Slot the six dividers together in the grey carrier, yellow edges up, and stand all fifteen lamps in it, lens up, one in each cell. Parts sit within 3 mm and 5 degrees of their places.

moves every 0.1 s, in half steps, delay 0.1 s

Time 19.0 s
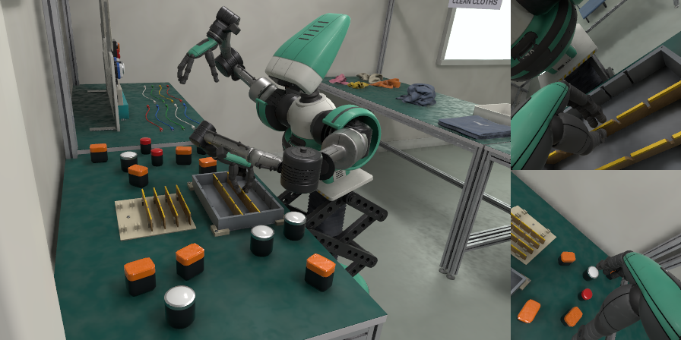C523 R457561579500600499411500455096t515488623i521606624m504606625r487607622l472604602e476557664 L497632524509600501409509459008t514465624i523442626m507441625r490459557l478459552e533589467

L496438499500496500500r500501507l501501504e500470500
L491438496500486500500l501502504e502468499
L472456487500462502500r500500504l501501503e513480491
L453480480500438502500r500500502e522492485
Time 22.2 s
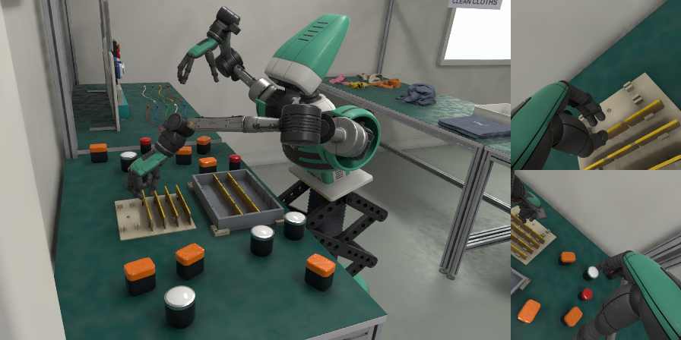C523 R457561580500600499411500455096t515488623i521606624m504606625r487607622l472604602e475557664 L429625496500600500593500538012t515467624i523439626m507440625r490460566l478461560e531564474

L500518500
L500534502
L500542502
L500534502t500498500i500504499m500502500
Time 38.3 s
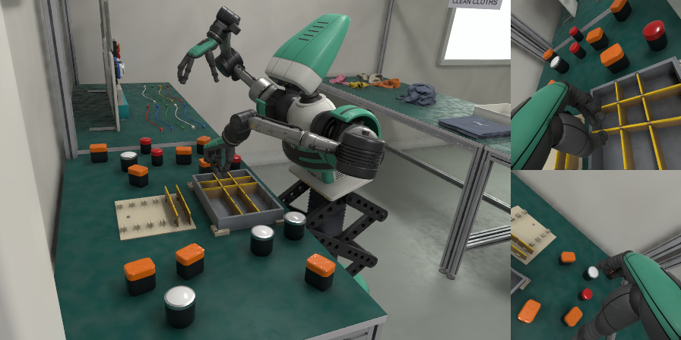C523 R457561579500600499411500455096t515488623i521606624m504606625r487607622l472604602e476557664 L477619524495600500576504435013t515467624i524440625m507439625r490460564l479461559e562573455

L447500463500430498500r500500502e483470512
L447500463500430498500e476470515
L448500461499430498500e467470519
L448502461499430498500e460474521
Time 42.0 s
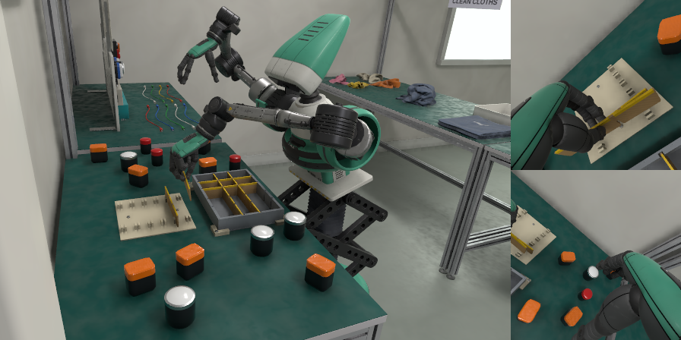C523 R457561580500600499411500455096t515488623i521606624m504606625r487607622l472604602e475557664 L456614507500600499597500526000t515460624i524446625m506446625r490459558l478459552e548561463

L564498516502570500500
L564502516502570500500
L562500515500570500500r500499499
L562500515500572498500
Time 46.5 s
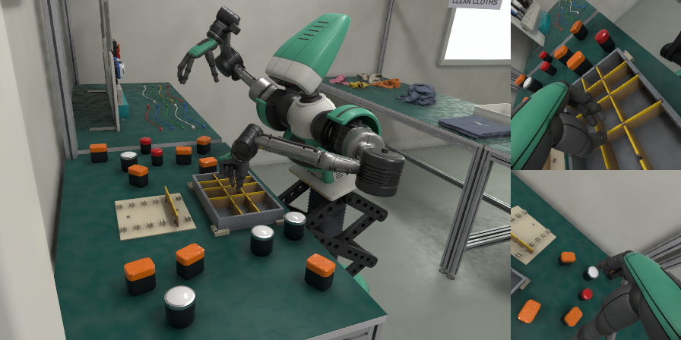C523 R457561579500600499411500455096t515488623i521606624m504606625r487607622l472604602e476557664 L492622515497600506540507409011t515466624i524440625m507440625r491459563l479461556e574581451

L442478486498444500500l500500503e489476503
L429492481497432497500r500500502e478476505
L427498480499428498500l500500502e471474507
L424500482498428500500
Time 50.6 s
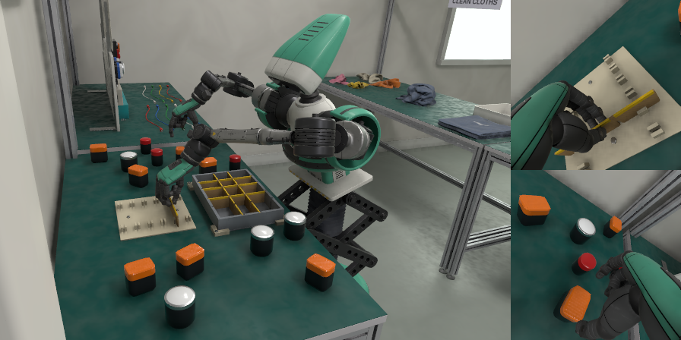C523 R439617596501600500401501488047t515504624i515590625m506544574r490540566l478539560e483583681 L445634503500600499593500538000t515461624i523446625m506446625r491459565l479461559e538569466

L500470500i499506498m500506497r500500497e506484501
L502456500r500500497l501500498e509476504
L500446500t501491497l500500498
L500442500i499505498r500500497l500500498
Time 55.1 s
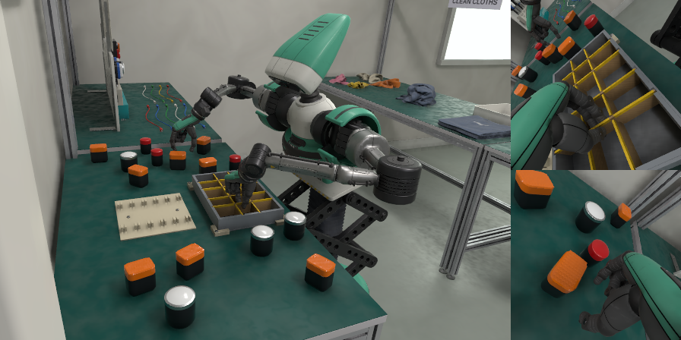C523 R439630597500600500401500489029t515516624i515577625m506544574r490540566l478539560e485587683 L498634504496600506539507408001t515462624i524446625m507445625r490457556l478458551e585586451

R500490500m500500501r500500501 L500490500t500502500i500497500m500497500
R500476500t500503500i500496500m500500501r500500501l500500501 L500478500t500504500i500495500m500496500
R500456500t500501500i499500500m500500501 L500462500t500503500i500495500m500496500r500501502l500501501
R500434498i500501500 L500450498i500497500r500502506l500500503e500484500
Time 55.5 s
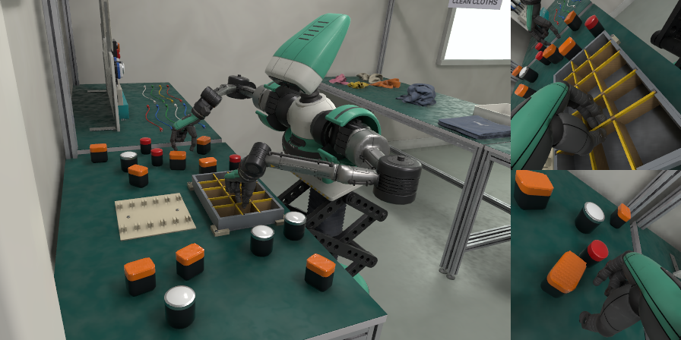C523 R439628597500600500401500489027t515517624i515574625m506544574r490540566l479539559e485586683 L498632504496600506539507408006t515464624i524443625m507443625r490457556l478458551e585586451

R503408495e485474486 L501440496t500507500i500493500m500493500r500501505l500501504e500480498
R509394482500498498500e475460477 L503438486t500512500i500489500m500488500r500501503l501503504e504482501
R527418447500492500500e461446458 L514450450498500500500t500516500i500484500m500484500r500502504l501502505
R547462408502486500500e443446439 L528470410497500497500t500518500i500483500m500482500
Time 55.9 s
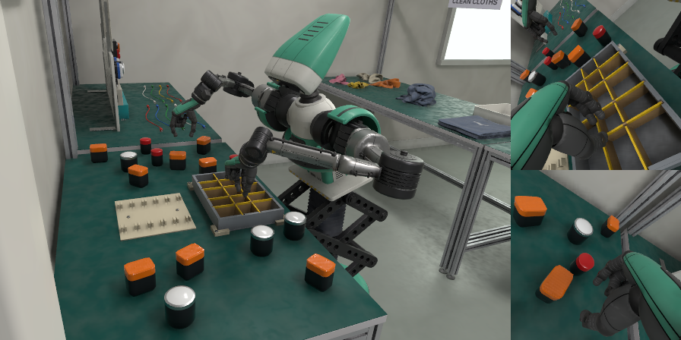C523 R439612595500600500401500489026t515518624i515575625m506544575r490540566l479539559e482582680 L498621503496600506539507408021t515471624i524435625m507435625r490459561l478460555e586583452

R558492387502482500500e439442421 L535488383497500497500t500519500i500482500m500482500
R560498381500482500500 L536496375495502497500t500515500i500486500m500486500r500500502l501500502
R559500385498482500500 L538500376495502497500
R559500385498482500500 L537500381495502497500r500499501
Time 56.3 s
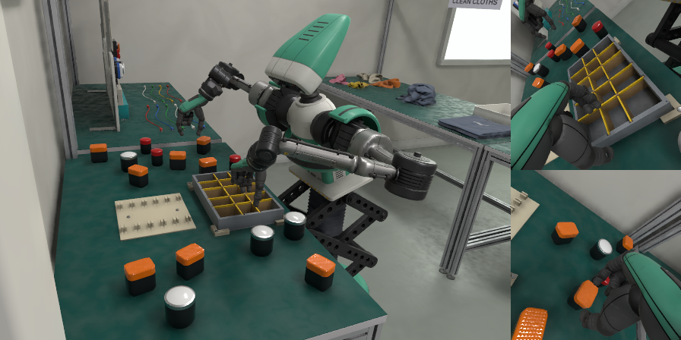C523 R450607575500600501402500478026t515518624i515575625m506544575r490540566l479539559e471570665 L504617482497600503538504408064t515493624i524413625m507413625r490461564l479461559e594584453

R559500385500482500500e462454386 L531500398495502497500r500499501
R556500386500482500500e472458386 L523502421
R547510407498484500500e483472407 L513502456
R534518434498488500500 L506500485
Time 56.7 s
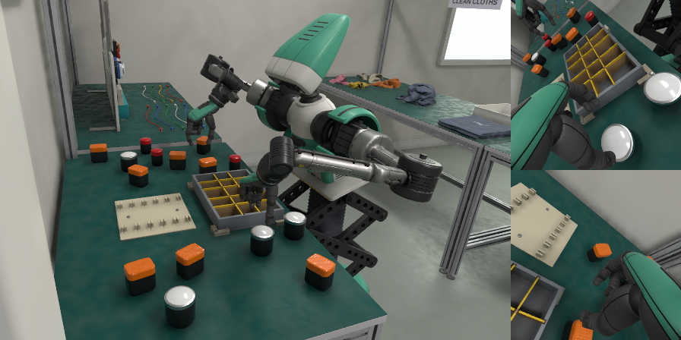C523 R463607549500600501406500465026t515518624i515575625m506544575r490540566l479539559e462560638 L511617460498600501538501407071t515496624i524410625m507410625r490460566l479461560e597585454

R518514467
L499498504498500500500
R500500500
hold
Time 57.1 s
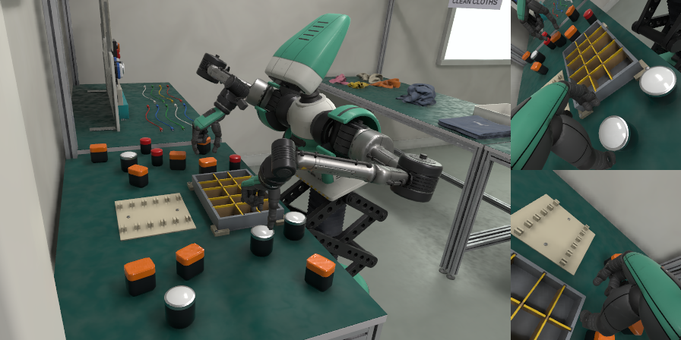C523 R467610543500600501408500462026t515518624i515575625m506544575r490540566l479539559e461560633 L511617460499600500537500407071t515496624i524410625m507410625r490460566l479461560e597585454

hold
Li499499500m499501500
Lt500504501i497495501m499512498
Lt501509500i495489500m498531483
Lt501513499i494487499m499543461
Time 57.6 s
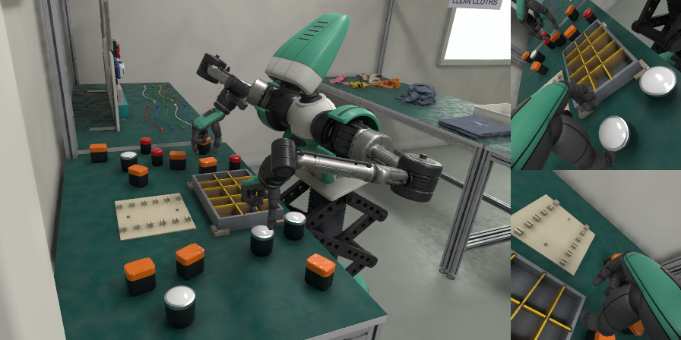C523 R466610543500600500408500462026t515518624i515575625m506544575r490540566l479539559e461560634 L511618460499600500537500407072t515497624i523408626m506413625r490460566l479461560e597585454

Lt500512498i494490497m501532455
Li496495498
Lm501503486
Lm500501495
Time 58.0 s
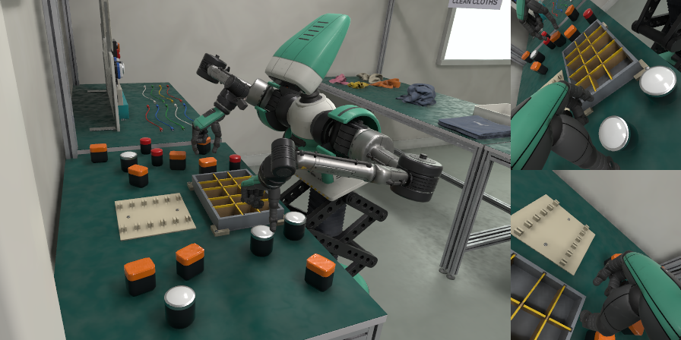C523 R466610543500600500408500462026t515518624i515575625m506544575r490540566l479539559e461560634 L511618460499600500537500407071t515512623i516395624m506456579r490460566l479461560e597585454

hold
hold
R488502518500486500500t500498500i500502500 L500506500t501495501i500504501
R472506539500470500500t500494500i500507500 L498512500t501488502i500512502
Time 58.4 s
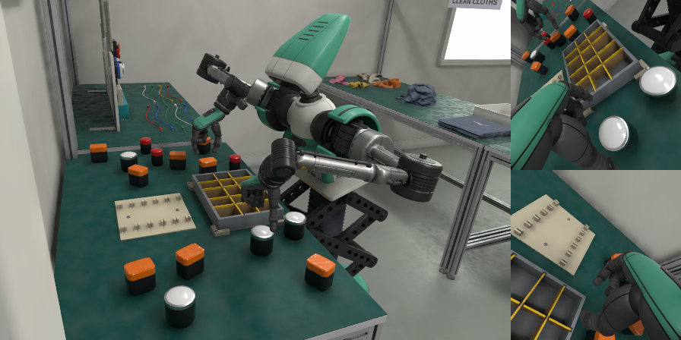C523 R466610543500600500408500461026t515518624i515575625m506544575r490540566l479539559e461560634 L511618460499600500537500407072t515512623i515394623m506457574r490460566l479461560e597585454

R454512563500450498500 L498516501t500485501
R443514575500438498500 L498518501t500493501i500508501
R437516581500432500500t500498500 L500522502t500496500i500506500
R439518582500432500500 L502528500t500498500i500503500l500500499
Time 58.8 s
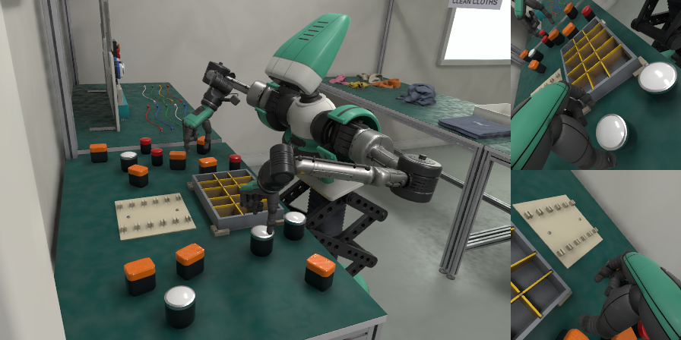C523 R457612555501600501427501432035t515513624i515582625m506544575r490540566l479539559e464570654 L511621460499600500537500407053t515499625i515406625m506457574r490460566l479461560e597585454

R439516582500432500500 L502534499t500493500i500507501m500500498r500500498l500500498
R439516582500430500500 L500538498t500497500i500504500m500499500r500499500l500500499
R437516581500430500500 L500530500t500493500i500509500r500500501
R439516580500432500500 L500518500t500490500i500509500m500500501r500500501l500500501
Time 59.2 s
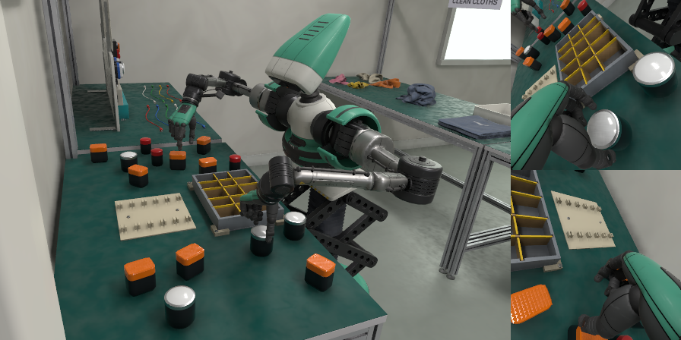C523 R444615572500600500466500406036t515512624i515582625m506544575r490540566l479539559e475581673 L511628460499600500538500407045t515495625i515413626m506456574r490460565l479461559e597587454

R449512568500442500500 Lt500490500i500510500
R463508551500454500500 L500500500t500502500i500504500
R479504528500474500500 L500490500t500499500
L500478500t500494499i500508499m500500497r500500498l501499498
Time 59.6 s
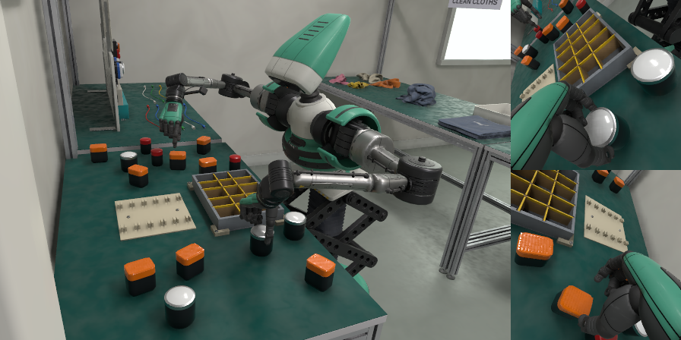C523 R435618584500600500502499400036t515512624i515582625m506544575r490540566l479539559e478584676 L511629460499600500537500407038t515491625i515419626m506456574r490460566l478461560e598587454

L500460500t501487499i501510499r500500497
L500442500m500500497l501500497
R502500500 L500418502t500488499i501511498m500500497r500500497l500500498
L494404507t500491499i500509499m500500497r500500497l500500498
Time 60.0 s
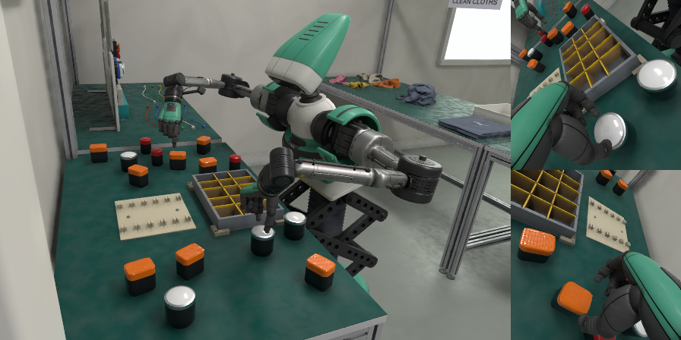C523 R434618585500600500503500400036t515512624i515582625m506544575r490540566l479539559e477584676 L511620460499600500537500407022t516480624i516429625m506456571r490460564l479461557e597586454

L476422531t499503501i499495501m500500504r500500502l500500502
L476460533m500501504r500499503l500501504e477484494
Le490490498
Lm500499502r500500502
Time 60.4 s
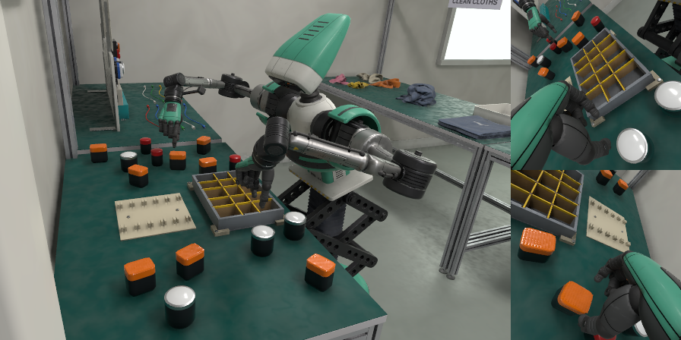C523 R434618585500600500503500400036t515512624i515582625m506544575r490540566l479539559e477584676 L507608464499600500537500407023t515480625i515427625m506457573r490459565l479461559e592583453

Lm500499501
L500500500
hold
R502504499 L502504499t500503500i500497500
R508516494500496500500 L511522490t500508500i500491500
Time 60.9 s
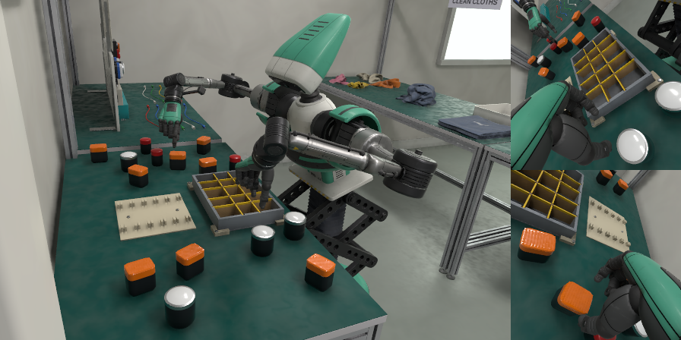C523 R434618585500600500503500400036t515512624i515582625m506544575r490540566l479539559e477584676 L507608464499600500537500407026t515482625i515425626m506456574r490460566l479461560e592582453

R511528490500494500500 L519538482t500513500i500486500
R506532491500494500500 L522546477t500512500
R503532497t500505500i500496500 L519542480
R500536500t500510500i500491500 L513526489
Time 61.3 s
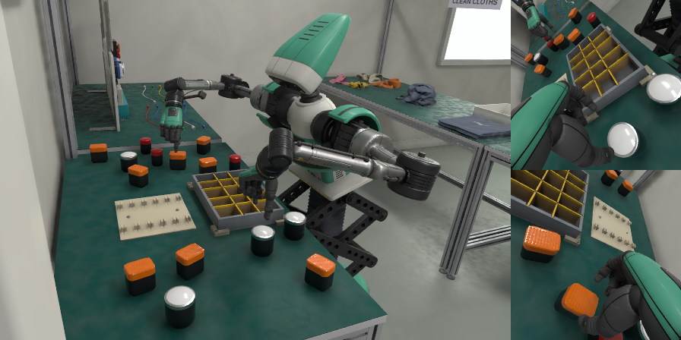C523 R436623583500600500507500400036t515512624i515582625m506544575r490540566l479539559e477585676 L511615461499600500538500407045t515494625i515412626m506456574r490460566l479461560e596585454

R500538502t500512500i500488500 Li500499500
R500528502t500507500
R500516500t500502500i500497500m500500499
Rt501506499i501493499m500500497r500500497l500500498
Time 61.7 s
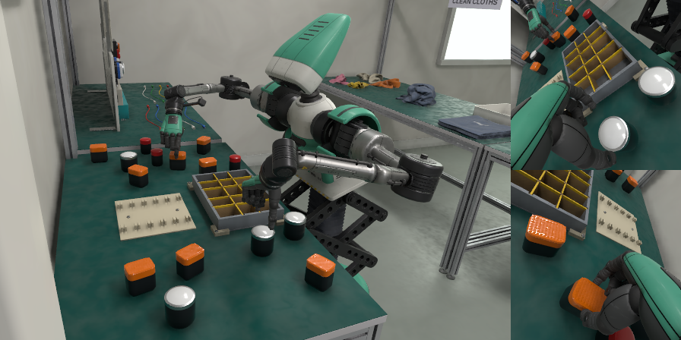C523 R436629583500600500507500400024t515520625i515574626m506544575r490540566l479539559e477586676 L512618460499600500537500407048t515496625i515410626m506456574r490460566l479461560e597585454

R500500500t501508498i501492498
R502488500t501513498i501488498m500500497r500500497l501500497
R502474500m500500497r500500497
R500450500m500500497r500500497l501501498
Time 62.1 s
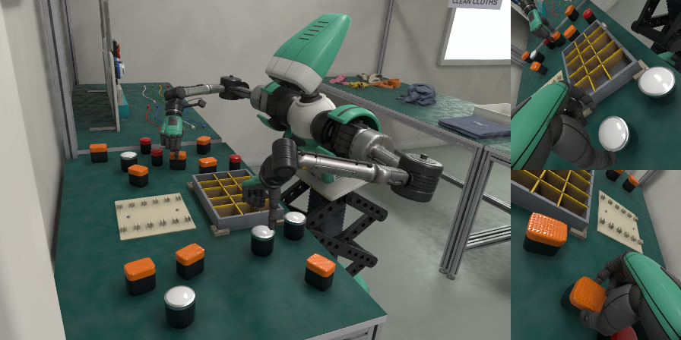C523 R436629583500600500507500400023t515520624i515573625m506544571r490540563l479539557e477586676 L512618460499600500537500407048t515496625i515410626m506456574r490460566l479461560e597585454

R502426499m500500497r500500497l500500498
R509398490500498500500m500500497r500500497l500500498
R521394472500494500500
R546430437500486500500t500512498m500500497r500501497l500501498e468470463
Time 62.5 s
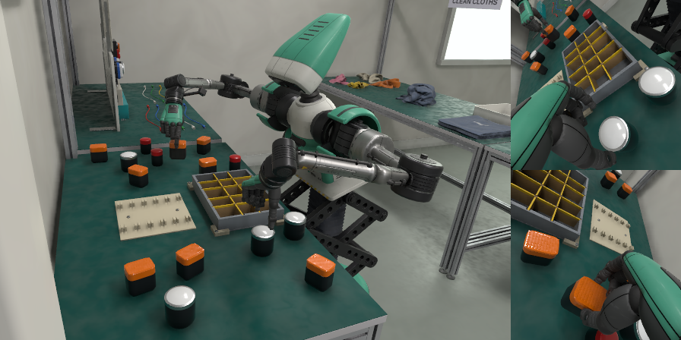C523 R437613582500600500508500400023t515521624i515574626m506544567r490540559l479540554e475583673 L512617460499600500537500407048t515496625i515410626m506456574r490460566l479461560e597585454

R570474408502478500500e461470449
R582496390502474500500m500500497l500501498
R585500389500474500500
R584502391498474500500i501487498m500501498r499501499l500501499
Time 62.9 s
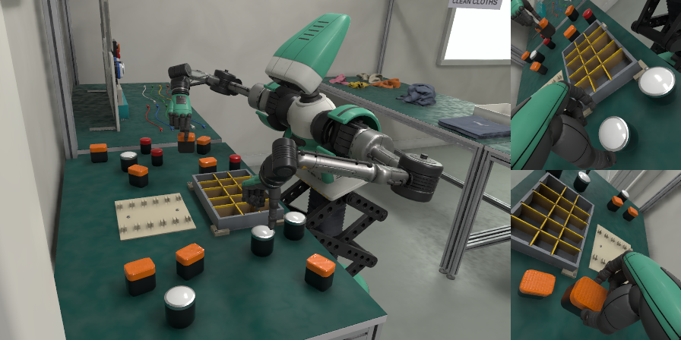C523 R450607563500600501522501403023t515521624i515574626m506544564r491541557l479541552e466578661 L512617460499600500537500407048t515496625i515410626m506456574r490460566l479461560e597585454

R578502398498476500500e462480421
R563512417498482500500
R545518443500488500500r500502499
R523512473 L500498500
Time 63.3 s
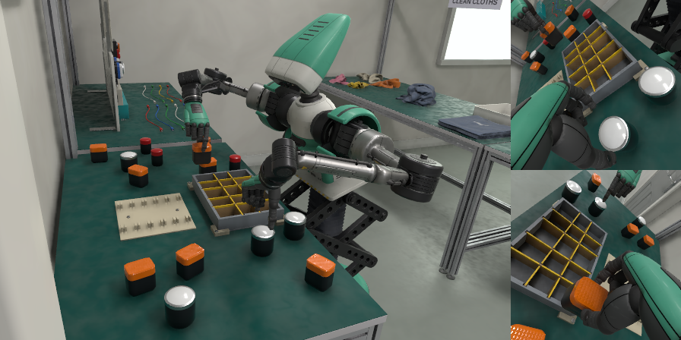C523 R464608546500600501536501407024t515521625i515573626m506545563r490542556l478542551e461575649 L512618460499600500537500407048t515496625i515410626m506456574r490460566l479461560e597585454

R506504493498498500500
hold
hold
R500512502499500498500 L498526500
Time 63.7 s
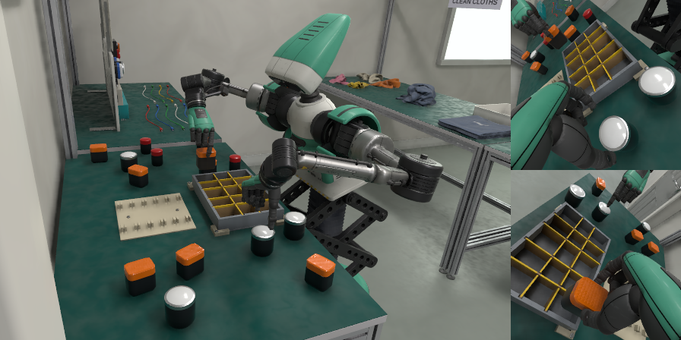C523 R467610543500600500538500408024t515520625i515573626m506545563r490543556l478542551e459576646 L512617460499600500537500407048t515496625i515410626m506456574r490460566l479461560e597585454

R500526502499500496500 L498550500t500499500i500502500
R499544504 L498558500t500493500i500507500
R500552502 L500546500t500490500i500511500
R500558502 L502530500t500490500i500511500
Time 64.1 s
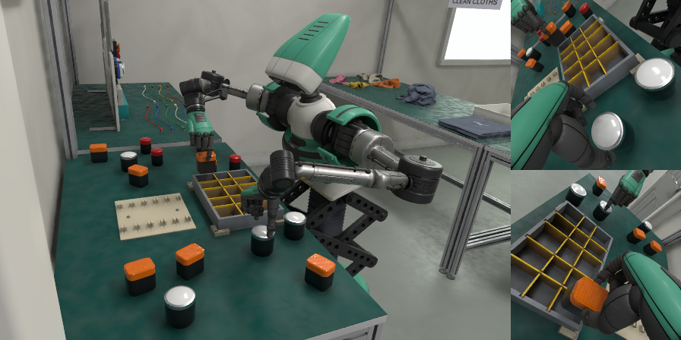C523 R467616543502600500538499408024t515520625i515573626m506545563r490543555l478542551e459579647 L511626459499600500537500407042t515493625i515415626m506456574r490460566l479461560e598587454

R500558500e500516502 L502516500t500491500i500504500
R500548500e501510506 Lt500501500
R502536500t500509498i501491498 L500504500t501497499i501506499m500500499r500500499l500499498
R500522500t500503500i500497500 Lt501492499i501512499m500500497r500500497l501500497
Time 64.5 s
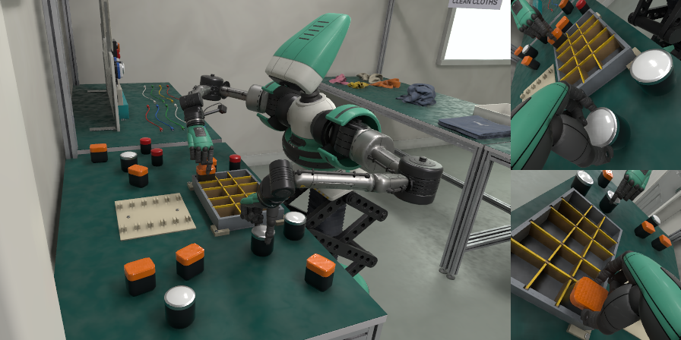C523 R466626543502600500538499408024t515520625i515573626m506545563r490543555l478542551e459582648 L511629459499600500537500407036t514489625i515419626m506456574r490460566l479461560e598587454

R500512500t500499500i500501500 L500498500t501489499l501500497
Rt500499500i500501500 L500490500t501488499i501513499m500500497r500500497l501499497
Rt500498500i500502500 L500478500t501487499m500500497r500500497l501499497
R500496500t500498500i500502500 L500460500m500500497r500500497
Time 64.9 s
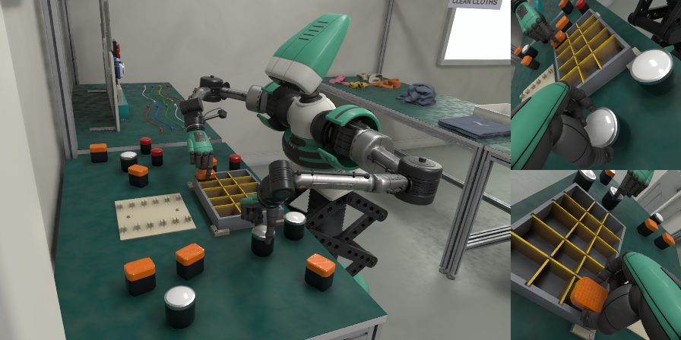C523 R466629543502600499538499408026t515519625i515575626m506545563r490543555l478542551e459583648 L511629459499600500537500407036t515490624i515421625m506456571r490460563l479461557e598587454

R500488500t500495500i500505500m500500502r500499501l500499501 L500442500m500500497r500500497l500500498
R502470500t500494500i500506500m500499506r500499502l500500503 L500414502
R499454504t500499500i500501500m500498507r500498506l501498505 L494400507m500500497r500499497l500500498
R488448514t500497500i500502500m500499507r500499504l500499503 L475418535e469478492
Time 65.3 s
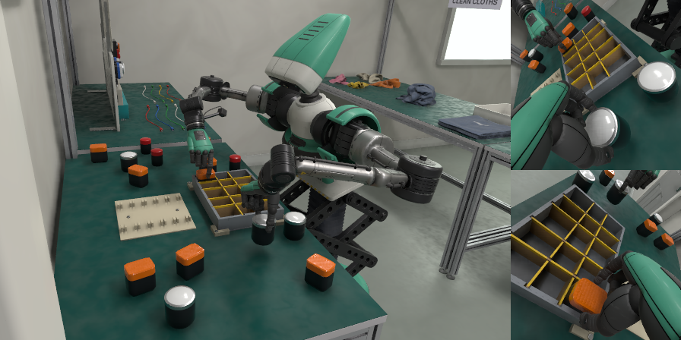C523 R467627543502600500538499408032t514514625i515580626m506544565r490542557l478541552e459582648 L511618459499600500537500407036t515489624i515421626m506456568r491460560l479460554e597586454

R472456530t501498500m500500506r500499507l501497504 L451452564m500500497l500499498e457476492
R447474557r500499505l501499503 L436480585m500500497r499499498e446480493
R425490581 L431494590e446482493
R416498593m500500501r500500502 L430500592
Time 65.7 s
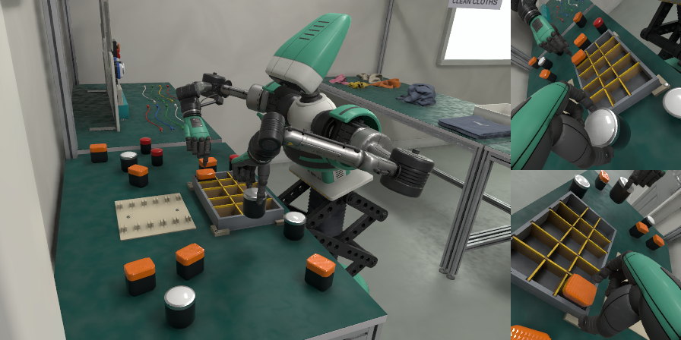C523 R461618549502600499538499408035t515512625i515581626m506543573r490541564l479538558e461580652 L503606470499600500537500407036t515489624i515421626m506456564r490459557l479459552e588581452

R413500594l500500501e529510552 L433500589m500499499r500498499l500499499
R413500594l500500501e527506543 L447510574
R413500594e523504534 L463516553
R415500595501500502500e518506527 L481516528
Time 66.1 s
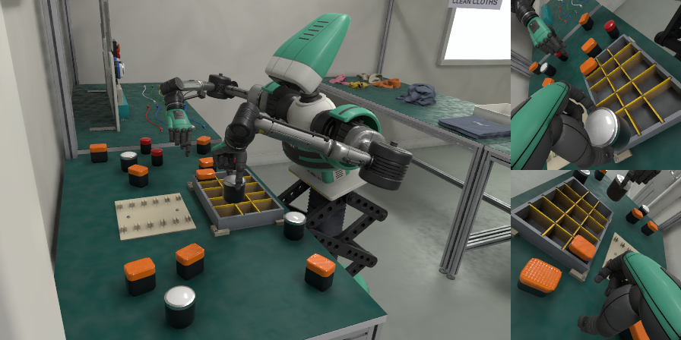C523 R443618567502600499538498408036t515512625i515581626m506543574r490541566l479539559e467583663 L490607487499600500537500407036t515489624i515421626m506455562r490457556l478458551e576578452

R416498593
R416498593
R414498592
R414500592
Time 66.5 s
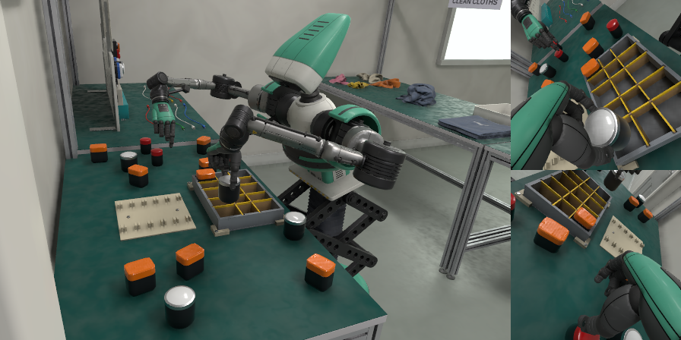C523 R426618586501600499538499408036t515512625i515581626m506543574r490541566l479539559e469584667 L487609491499600500537500407036t515489624i515421626m506455562r490457556l478458551e574578452

R414500592e491494486 L500500500
R414500592
R417498589501500502500
R430500576
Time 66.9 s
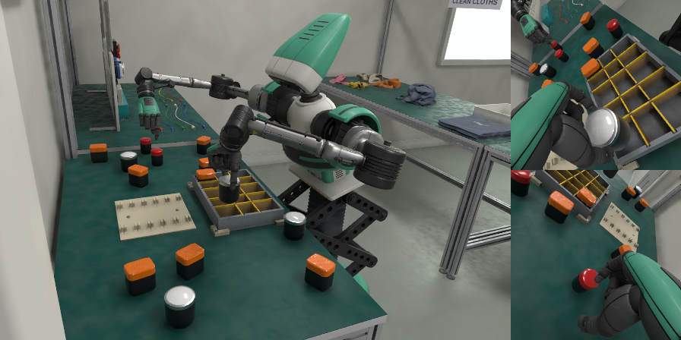C523 R408618605501600499538499408036t515512625i515581626m506543574r490541566l479539559e468584665 L487609491499600500537500407036t515489624i515421626m506455562r490457556l478458551e574578452

R447498557
R470498530
R489498510
hold
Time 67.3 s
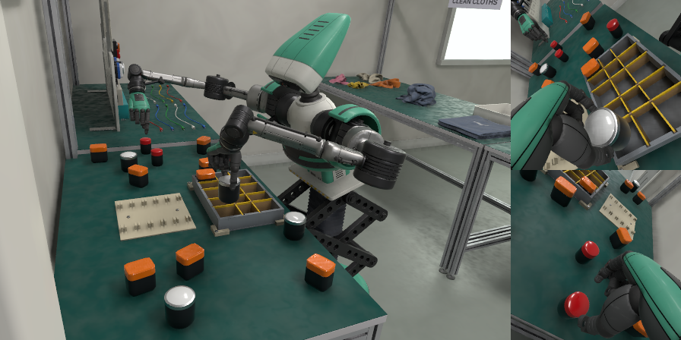C523 R397618618500600499538499408036t515512625i515581626m506543574r490541566l479539559e463583657 L487609491499600500537500407036t515489624i515421626m506455562r490457556l478458551e574578452

hold
R498524500 L498510500500500498500
R498548500t500502500i501497500 L496526499503500497500
R498558500t500508500i501492500 L496544501
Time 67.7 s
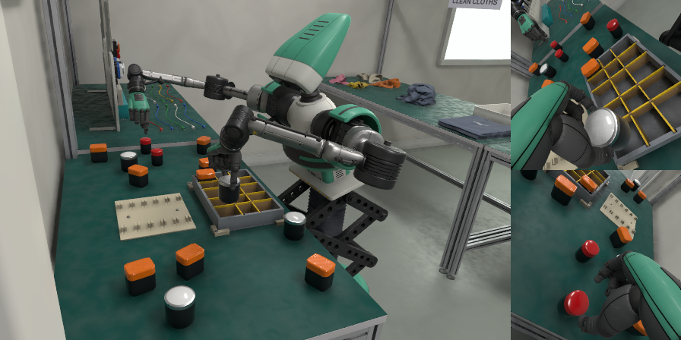C523 R397619618500600500538500408036t515512625i515581626m506543574r490541566l479539559e463583658 L487610491499600500537500407036t515489624i515421626m506455562r490457556l478458551e574578452

R500546500t499512500i500488500 L498554501
R502530500t500511500i500489500 L502558500
R502516500t500504500 L502556499
Rt501502499i501495499 L502546500
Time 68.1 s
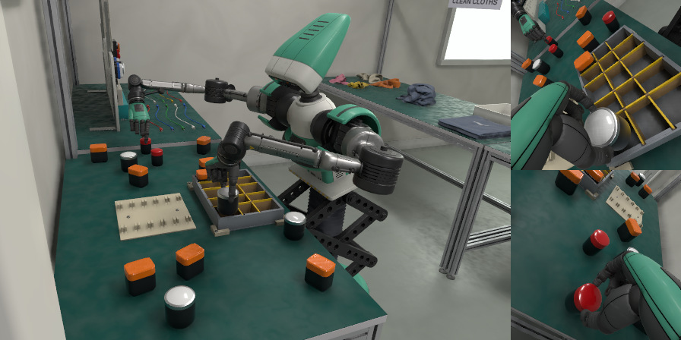C523 R397630618500600500538500407023t515520625i515573626m506543574r490541566l479539559e464587659 L487622491501600501537501407036t515489624i515421626m506455562r490457556l478458551e574582451

Rt501507499i501491498m500500498r500500498l500500499 L500536500t501491500i501509499
R500494500t501512498i501487497m500500497r500500497l501500497e500490500 L500522502t500497500i500503500
R500480500t501512498i501488497m500500497 L500512500t500501500i500499500
R500456500t501514497i501487497m500500497r500500497l501501497 Lt500501500i500498500
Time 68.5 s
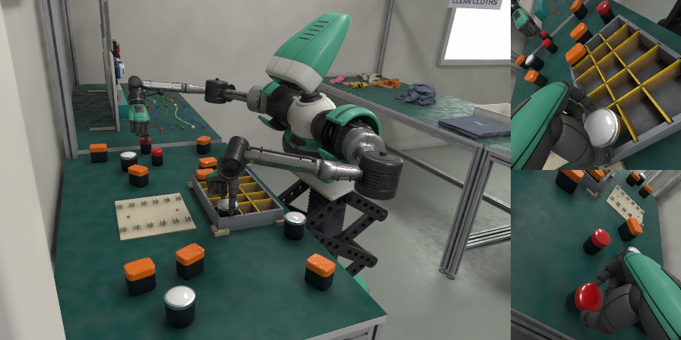C523 R397629617500600500538500407023t515519625i515571626m506543572r490541564l479539557e464586658 L487628491500600501537501407037t515490624i515420626m506455562r490457556l478458551e574584451

R502436500i502487497m500500497r500500497l501500497 Lt500502500i500498500
R505408497m500500497 L502496500t500502500i500498500
R513396489t501513498m500500497r500500497l500500498 L502488500t500505500i500493500m500500502r500501501l500501501
R542418463 L502470500t500504500i500493500m500501506r500501502
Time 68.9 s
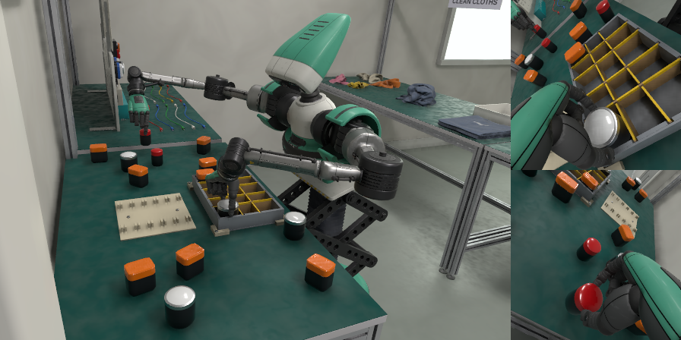C523 R397618617500600500538500407022t515520624i515571626m506543569r490540561l480539554e463583657 L487628491500600501537501407040t515492624i515418626m506455562r490457556l478458551e574584451

R574460440m500500497r500501497l500501498e529494548 L500454498t500496500i500502500m500501512r500503510l501503509e496482501
R594488426e535504558 L495448486500496500500t500496500i500504500m500501509l501502508
R599498421e530506546 L490454467500492500500t500491500i500509500m500500504r500501505l501501505
R598500417m500501498r499501498l500501499e525508535 L479474433500486500500t500497500i500501500m500500502r500500502l500500502
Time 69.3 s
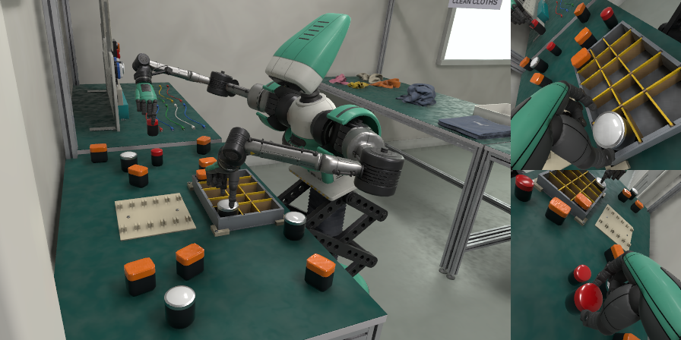C523 R409607607499600500538500408023t515519625i515571626m506543565r491541558l479540552e468580664 L487621490500600501538501408040t515492624i515416626m506457573r490460564l479461557e574581452

R598500417e517504523 L470490404500480500500t500498500i500502500m500500501
R598502419e514504518 L465500389498476500500i500499500
R598500419m500501499r500501499l500501499 L464498386498474501500r500500501
R598502419 L466502387498474501500
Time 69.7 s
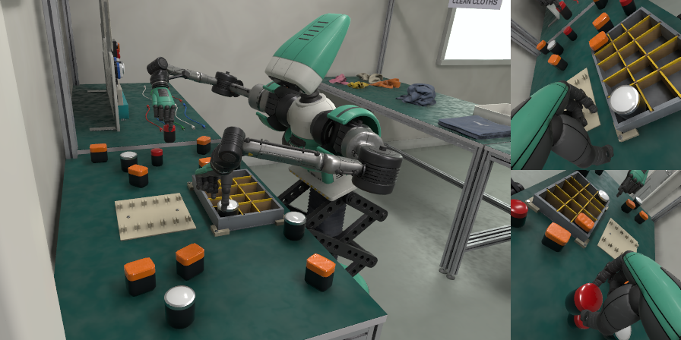C523 R429607591499600500538500408023t515519625i515571626m506544563r490542556l479541551e472581670 L481617473500600501550501413035t515488624i515419626m506457574r490460565l479461559e572580452

R598500417 L466500387498474501500
R598500417 L464500384496474501500
R598500417e485486478 L465500389496474501500e453490509
R598502419e482482473 L471502407498478501500
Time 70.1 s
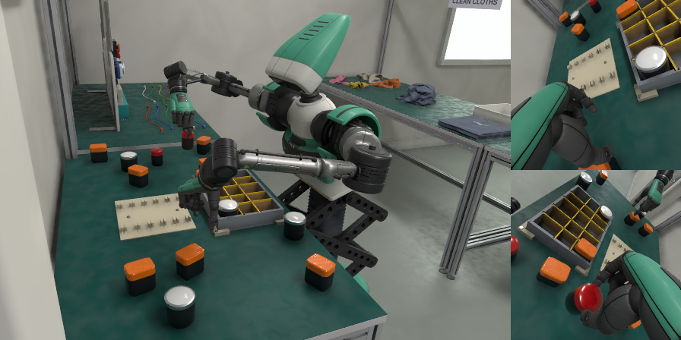C523 R448607575500600500538500408023t515519625i515571626m506545563r490543556l478542551e470581668 L474617450499600501564501423035t515488624i515419626m506457574r490460566l479461559e566581452

R598500419 L478498429498484501500
R598500419 L487500460
R594500420
R578510434e476480447
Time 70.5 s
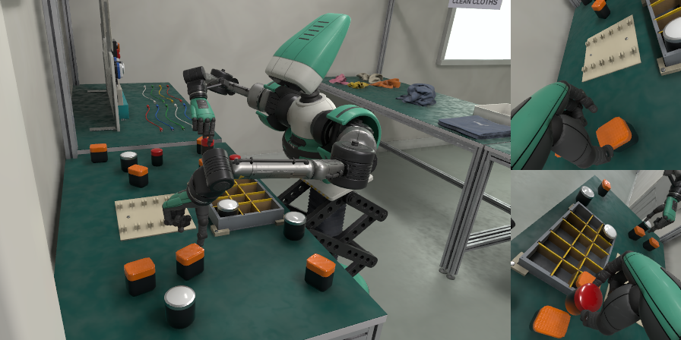C523 R468607559500600500538500408023t515519625i515571626m506545563r490543556l478542551e466577661 L470617435499600500573501431035t515488624i515419626m506457574r490460566l479461559e558580454

R559518453
R530516476
hold
R500500500 L500498502500498500500
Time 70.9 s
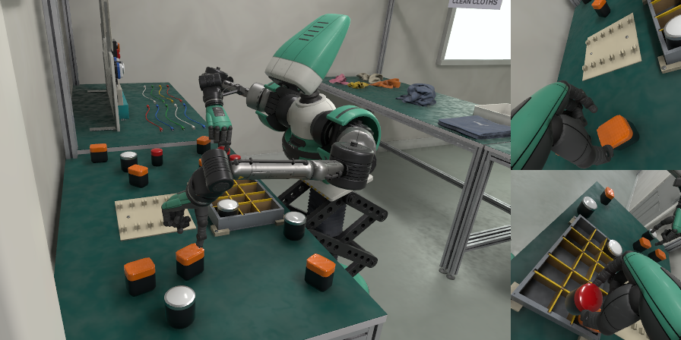C523 R480610548500600500538500408023t515519625i515571626m506545563r490543556l478542551e462575652 L470618435499600500573500431035t515488624i515419626m506457574r490460566l479461559e558580454

hold
hold
hold
R500510500 L500524498
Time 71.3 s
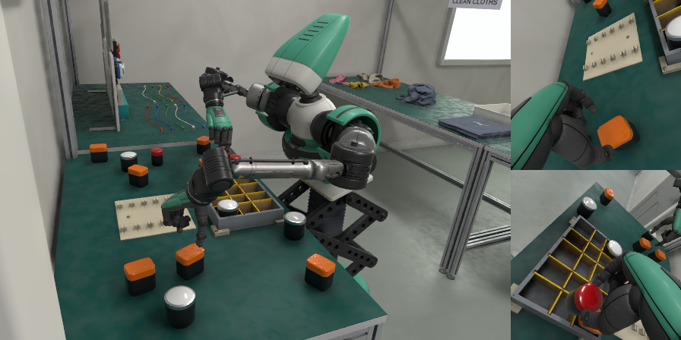C523 R480610548501600499538499408023t515519625i515571626m506545563r490543556l478542551e462575652 L469617435499600500573500432035t515488624i515419626m506457574r490460566l479461559e558580454

R498524500 L499548498t500497500i500503500
R498542500 L499560498t500492500i500508500
R499554498 L500548500t500488500i500512500
R502560500 L502530500t500489500i500511500
